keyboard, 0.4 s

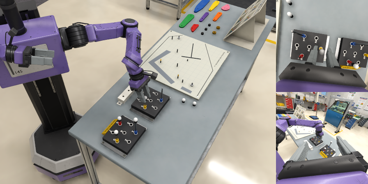R -349 674 783, 96 25 13, 22 -40 -89, 94. L 31 957 817, 29 94 -20, -57 0 -82, 31. Base. Camera 1869, 0 75 66, 100 0 0

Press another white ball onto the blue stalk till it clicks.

L> d1 r18 w1
